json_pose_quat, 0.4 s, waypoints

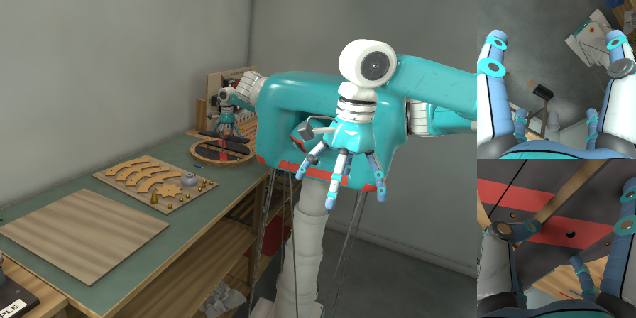R -327 -544 956, 0 5 -100, -100 4 0, 51, tips 0 -32 123, 87 0 116, 0 33 123, -87 0 116. L 483 124 1242, 0 0 -100, 0 -100 0, 126, tips 0 73 123, 73 0 123, 0 -73 123, -73 0 123. Base. Camera 1025 177 1504, -83 -40 -40, -46 89 7
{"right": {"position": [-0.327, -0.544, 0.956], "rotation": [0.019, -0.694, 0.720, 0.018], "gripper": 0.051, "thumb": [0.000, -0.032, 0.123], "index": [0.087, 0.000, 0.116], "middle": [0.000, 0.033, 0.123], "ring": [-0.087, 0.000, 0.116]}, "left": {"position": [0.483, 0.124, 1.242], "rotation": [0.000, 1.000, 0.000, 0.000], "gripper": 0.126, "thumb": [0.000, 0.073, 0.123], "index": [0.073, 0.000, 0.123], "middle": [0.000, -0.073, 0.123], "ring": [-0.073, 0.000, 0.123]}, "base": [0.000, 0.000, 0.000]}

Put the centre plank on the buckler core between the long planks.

{"right": {"position": [-0.327, -0.544, 0.946], "rotation": [0.027, -0.694, 0.720, 0.018], "gripper": 0.037, "thumb": [0.000, -0.018, 0.118], "index": [0.082, 0.000, 0.119], "middle": [0.000, 0.013, 0.116], "ring": [-0.085, 0.000, 0.118]}, "left": {"position": [0.484, 0.124, 1.242]}}
